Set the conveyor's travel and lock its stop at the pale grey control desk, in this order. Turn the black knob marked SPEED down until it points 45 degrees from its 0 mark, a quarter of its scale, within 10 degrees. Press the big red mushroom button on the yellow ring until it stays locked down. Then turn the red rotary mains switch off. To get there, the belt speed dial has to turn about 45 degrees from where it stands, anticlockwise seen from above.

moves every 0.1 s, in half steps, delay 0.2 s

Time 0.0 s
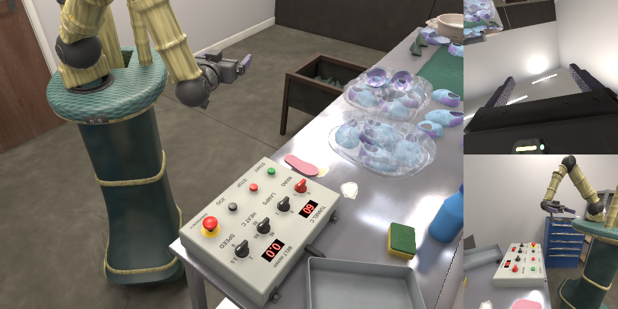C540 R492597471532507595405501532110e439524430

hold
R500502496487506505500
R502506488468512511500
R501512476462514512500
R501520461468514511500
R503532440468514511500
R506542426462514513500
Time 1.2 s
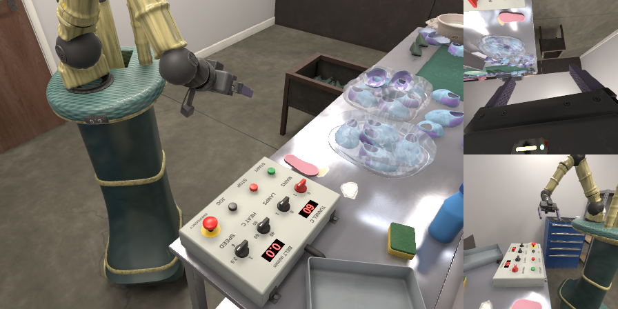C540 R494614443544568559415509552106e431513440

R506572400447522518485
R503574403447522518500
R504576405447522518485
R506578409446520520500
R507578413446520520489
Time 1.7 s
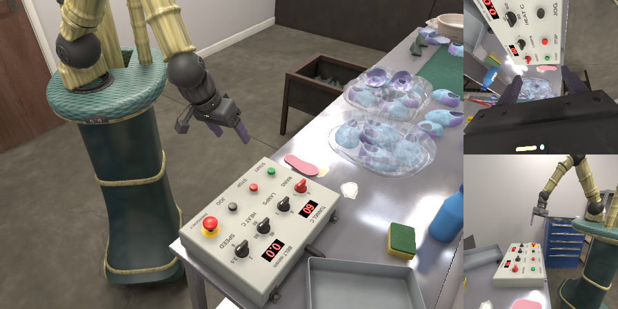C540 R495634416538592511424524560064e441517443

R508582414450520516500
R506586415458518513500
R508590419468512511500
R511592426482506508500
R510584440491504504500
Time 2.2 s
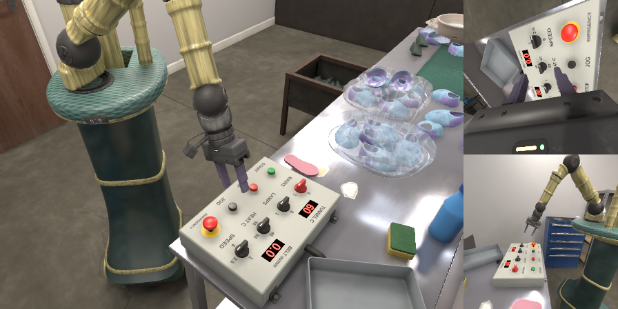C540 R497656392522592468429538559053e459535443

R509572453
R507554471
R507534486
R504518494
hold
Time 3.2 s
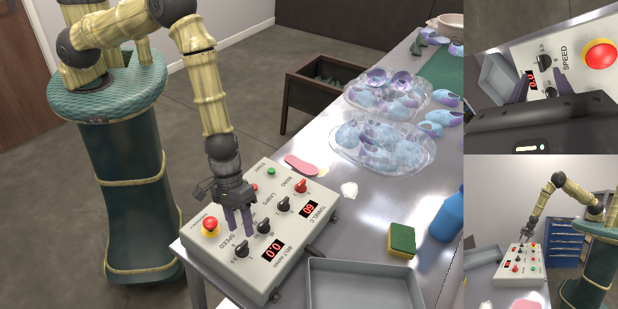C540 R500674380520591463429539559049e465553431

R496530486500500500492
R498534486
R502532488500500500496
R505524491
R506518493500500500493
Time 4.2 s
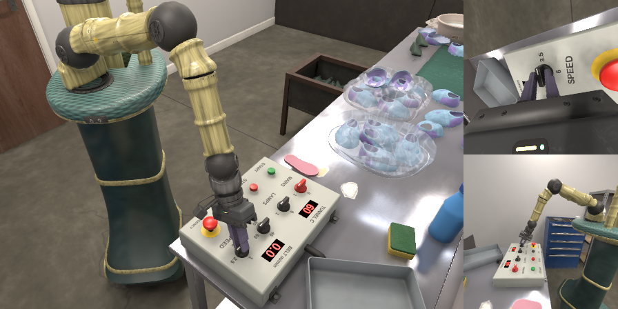C540 R500684375520591463430539559017e465562425

R501506502500498500500
R500506500500494500500
R500506500499488498500
R500506500499476498500
R500506500499464498500
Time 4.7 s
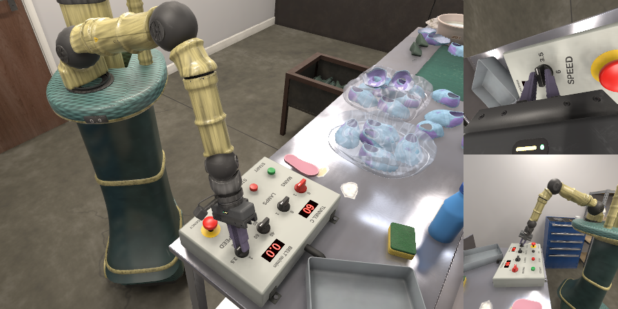C540 R500684375521591464427539556017e464561423

R500506500500454500500
R500506500500450500500
R500506500499448498500
R500506500499448498500
R500506500499452498500
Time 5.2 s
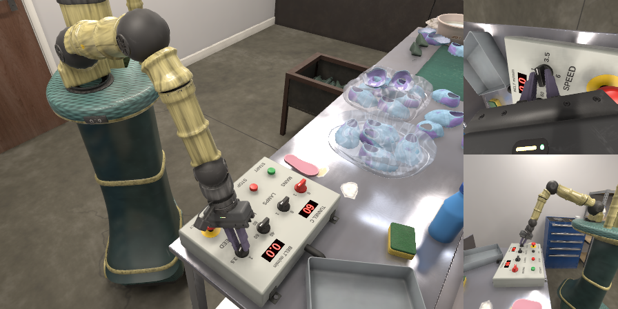C540 R501684375533591476411539522017e450561407

R498506501501458497500
R497506499501470497500
R497506499501482497500
R497506499499492498500
hold
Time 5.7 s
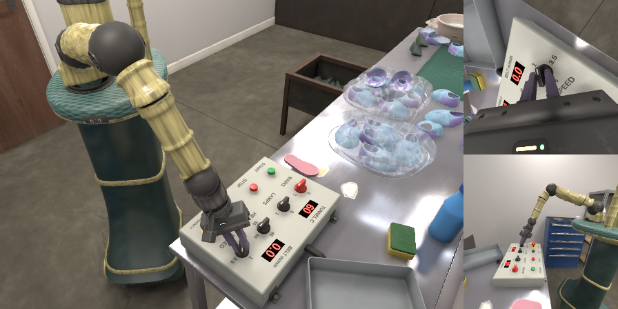C540 R501684375539591488408539493017e441563399

hold
hold
R500500500500500500500
hold
hold
hold
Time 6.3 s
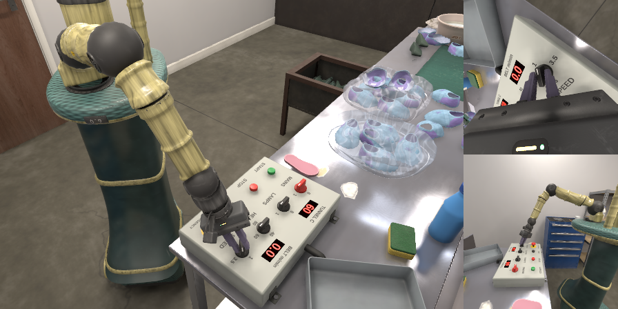C540 R501684375539591489408538492017e442563400

R500500500499500498511
hold
hold
hold
R498496501
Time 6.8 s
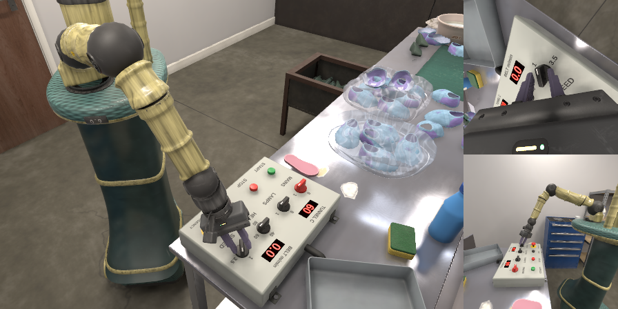C540 R501684375539591488408539492028e441563399

R494490502
R486478508
R473460518501502497500
R457450531500510500472
R439456547499520503500
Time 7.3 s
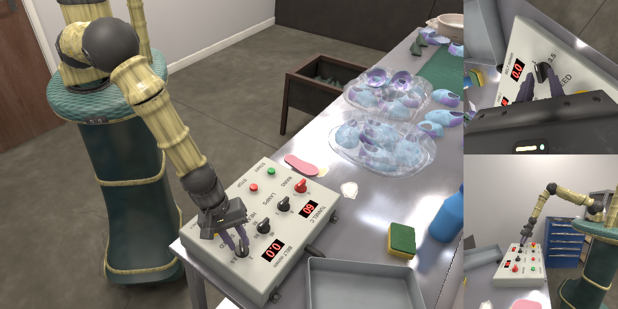C540 R498679377540591488408540492028e438558399

R433474558499526503500
R438498554499526503500
R452514541499522503500
R471524525
R486524512500504500500
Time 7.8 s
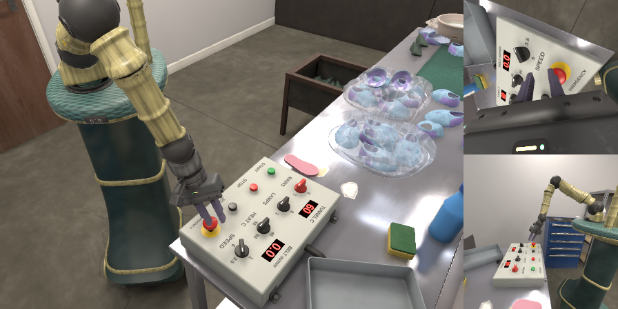C540 R482674390535591479408538511010e433548401

R495518504
R499514503
R501514502
R501518502
R501518502
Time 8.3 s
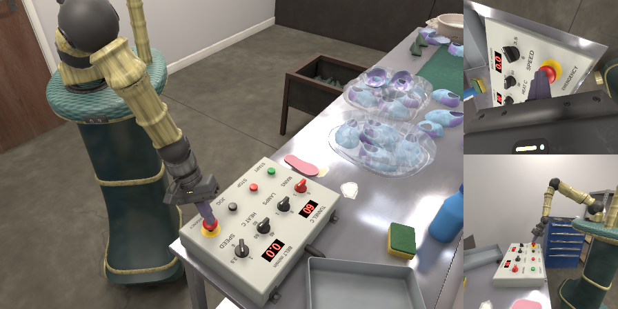C540 R480678392535591478409538513000e433552399

R500510500
hold
R500510500
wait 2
R501500502
R504488505
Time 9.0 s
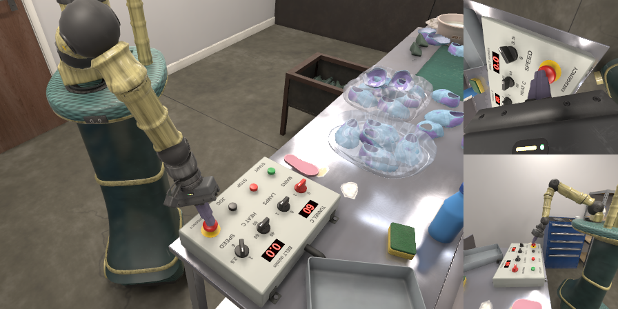C540 R480680392535591478409538513000e433553398

R519468514
R537450526500502500500
R558446541500508500500
R579454554500514500516
R591466564501520497500
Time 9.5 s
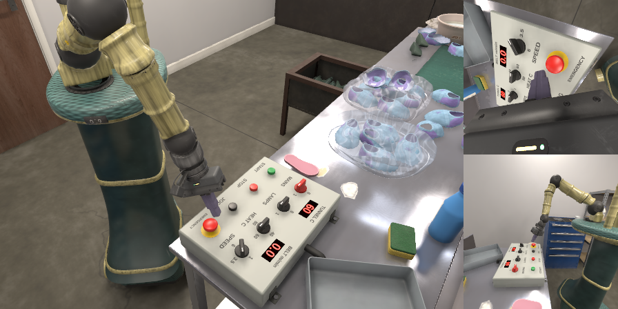C540 R488671397534591478409538515000e439544408

R595476567501524497536
R588486561501526497500
R584492556501524497500
R569498547499520498508
R552500537499514498500
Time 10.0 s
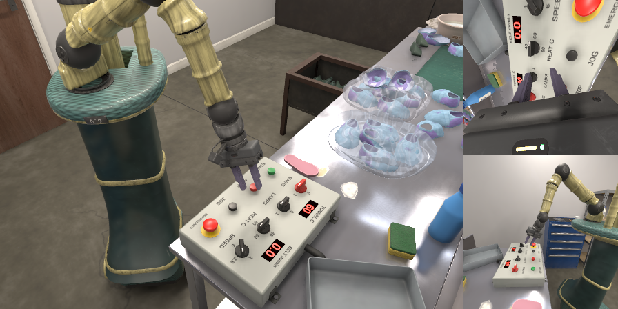C540 R511665413531591472415539535037e461541438

R540502529499512498500e535516574
R536504524501512497500e522516543
R536504524502512499500
R541506526500514500500
R561516537501520497500
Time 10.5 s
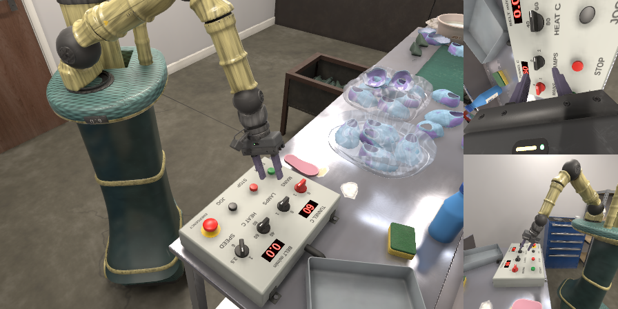C540 R524666422529591469420541545045e470545453

R579528550501526497500
R577540546501522497500
R562546535501512497500
R542544517
R526540505
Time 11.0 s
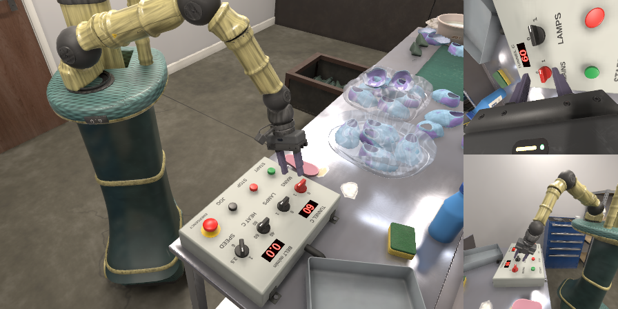C540 R542674432524590465430541558045e477561453

R516532496
R508522492
R502510495
hold
hold
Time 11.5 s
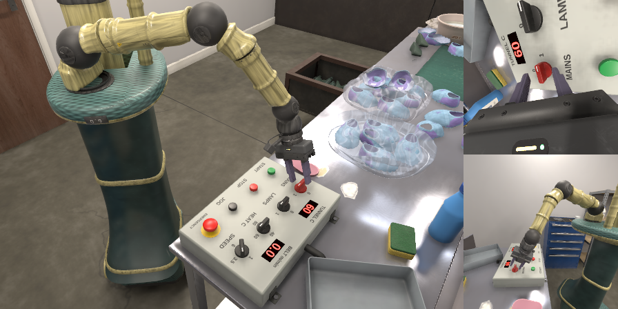C540 R546682432524590465430542558045e480570452

R502504499500500500494
R503508497500500500485
R502510495
R502510495500500500493
R500508496
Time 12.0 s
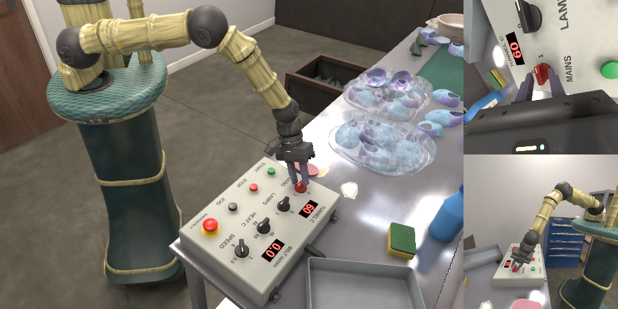C540 R546684432524590465430542558030e480572452

R501504497500500500477
hold
R499506498
hold
hold
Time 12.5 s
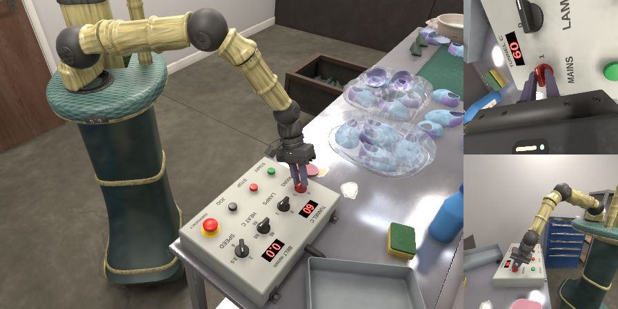C540 R547684431524591466429541558018e480573451

R499506498497498499500
R499506498497490499500
R499506498497476499500e500492506
R499506498497464499500
R501506497497456499500
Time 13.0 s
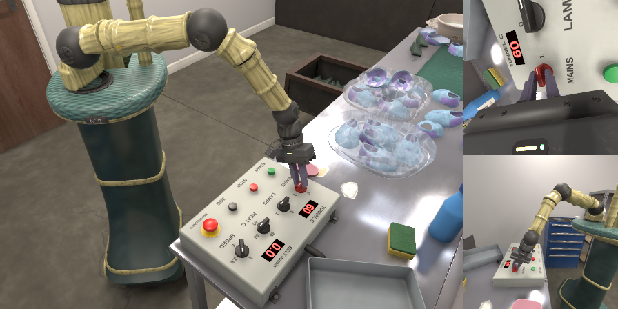C540 R547684431527591468425540552018e479572450

R501506497499450498500
R501506497499446498500
R499506498499446498500
R499506498499446498500
R499508498499446498500
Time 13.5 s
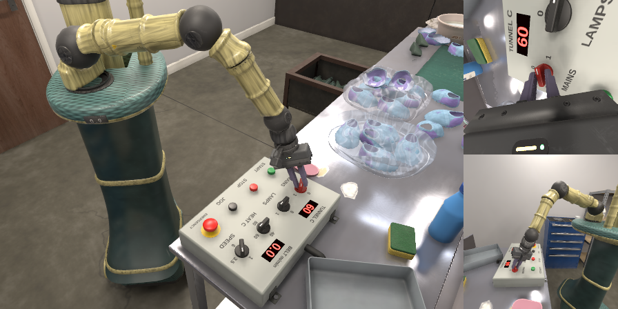C540 R547684431538591483410541513018e476569441

R499508498499448498500
R497508499499448498500
R497510499501448497500
R497510499502448499500
R497510499502448499500
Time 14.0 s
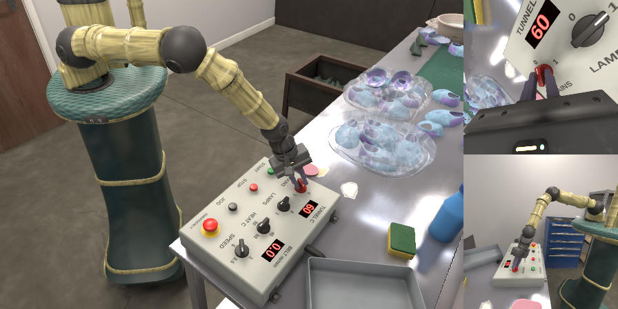C540 R547684432542591502414541469017e466577420

R497510499501448497500
R497510499503452497500
R495510498504458498500
R495510498504468498500
R495510498502480499500
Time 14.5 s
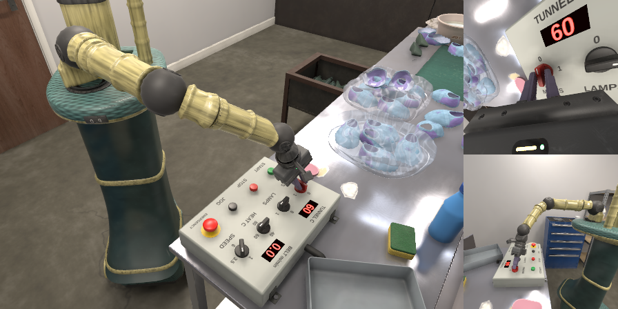C540 R547684432537591520436541434017e457593407

hold
R495510498502498499500
hold
hold
R500500500500500500500
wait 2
